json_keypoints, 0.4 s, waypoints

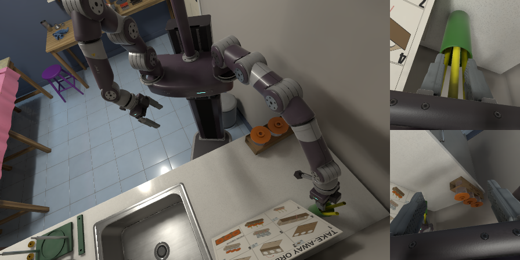R 288 -117 346, -5 53 -85, -100 -8 1, 94. L 572 575 160, 28 28 -92, -71 70 0, 32. Base. Camera 723 231 998, -48 -22 -85, -12 98 -18
{"right": {"points": [294.7, -180.4, 448.0, 345.2, -111.8, 346.0, 231.7, -121.5, 347.0]}, "left": {"points": [538.6, 541.0, 270.0, 553.0, 593.2, 159.8, 590.4, 556.5, 159.7]}, "base": [0.0, 0.0, 0.000]}

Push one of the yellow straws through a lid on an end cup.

{"right": {"points": [295.0, -180.2, 447.9, 345.4, -111.5, 345.9, 231.9, -121.2, 347.0]}, "left": {"points": [539.5, 541.8, 270.1, 556.4, 591.0, 159.7, 588.3, 559.7, 159.7]}, "base": [-0.1, -0.2, 0.000]}
